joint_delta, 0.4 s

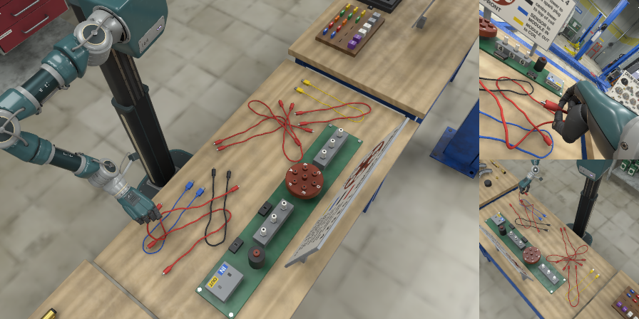R joints 59 97 -122 118 -44 -35 136, 327 -404 960, 24 2 -97, 96 -17 23, 0, tips 18 37 105, 19 53 107, 6 45 63, -10 43 56, -22 42 51. Torso joints 890. Base. Camera 889 -722 2181, -30 44 -85, 87 49 -5

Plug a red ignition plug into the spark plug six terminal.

R516537476454279554534500t502517490i504485490m500500501r500500500l501499500 T498 B500500500
